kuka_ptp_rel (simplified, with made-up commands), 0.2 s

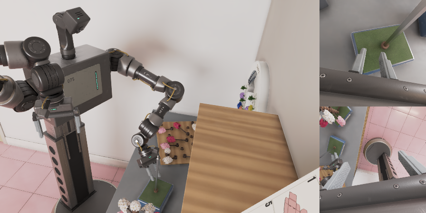R joints 155 41 -118 130 -74 47 -150, 362 -284 539, 0 0 -100, -60 -80 0, 110. L joints 75 17 -125 107 -28 -63 -38, 515 85 92, 65 -17 -74, -25 -97 0, 31. Torso joints 830. Base. Camera 1014 -626 1086, -48 69 -54, 80 60 5

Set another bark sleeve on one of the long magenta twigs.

R: PTP_REL {A1 0.14, A2 0.03, A3 0.07, A4 0.08, A5 -0.02, A6 0.12, A7 0.08}
L: PTP_REL {A1 -0.64, A2 8.98, A3 -2.11, A4 3.69, A5 12.64, A6 0.09, A7 -13.39}
